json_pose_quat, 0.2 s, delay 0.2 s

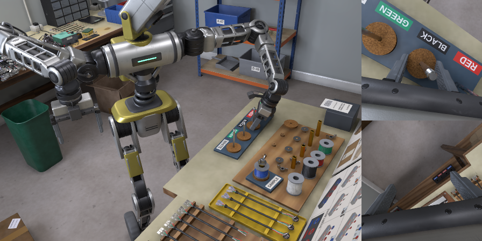R 352 -305 291, 0 0 -100, 0 100 0, 110. L 254 402 29, -27 -32 -91, -76 65 0, 54. Base. Camera 1229 -304 868, -77 29 -56, 39 92 -7
{"right": {"position": [0.352, -0.305, 0.291], "rotation": [0.000, 0.000, 1.000, 0.000], "gripper": 0.110}, "left": {"position": [0.254, 0.402, 0.029], "rotation": [0.194, 0.411, -0.886, 0.089], "gripper": 0.054}, "base": [0.000, 0.000, 0.000]}

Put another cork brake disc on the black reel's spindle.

{"left": {"rotation": [0.195, 0.410, -0.886, 0.089], "gripper": 0.072}}
